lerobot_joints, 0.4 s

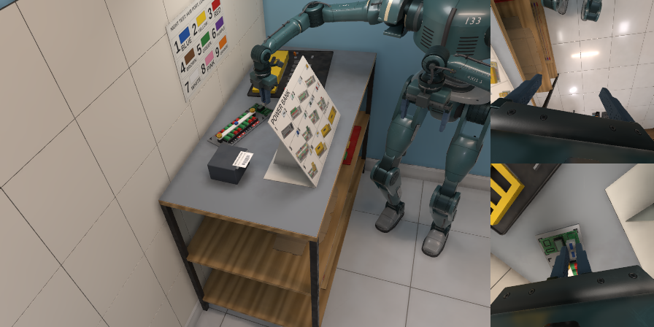R joints 54 77 -62 74 84 -82 -2, 417 -573 75, 0 -1 -100, 5 100 -1, 15. L joints 86 26 -75 106 91 -104 79, 411 67 223, 0 0 -100, 0 100 0, 110. Torso joints 416. Base. Camera 1459 401 1044, -49 -55 -68, -66 74 -13
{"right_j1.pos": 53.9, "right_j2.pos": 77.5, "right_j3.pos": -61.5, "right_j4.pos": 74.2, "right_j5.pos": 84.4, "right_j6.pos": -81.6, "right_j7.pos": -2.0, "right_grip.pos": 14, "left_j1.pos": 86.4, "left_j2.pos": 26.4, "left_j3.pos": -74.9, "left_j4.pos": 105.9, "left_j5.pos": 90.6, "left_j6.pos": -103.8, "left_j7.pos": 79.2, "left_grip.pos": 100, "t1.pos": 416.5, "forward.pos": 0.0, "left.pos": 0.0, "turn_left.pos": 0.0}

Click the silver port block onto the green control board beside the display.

{"right_j1.pos": 55.1, "right_j2.pos": 76.6, "right_j3.pos": -66.2, "right_j4.pos": 72.5, "right_j5.pos": 85.6, "right_j6.pos": -78.0, "right_j7.pos": -4.4, "right_grip.pos": 8, "left_j1.pos": 86.4, "left_j2.pos": 26.4, "left_j3.pos": -74.9, "left_j4.pos": 105.8, "left_j5.pos": 90.6, "left_j6.pos": -103.9, "left_j7.pos": 79.2, "left_grip.pos": 100, "t1.pos": 416.1, "forward.pos": 0.0, "left.pos": 0.0, "turn_left.pos": 0.0}
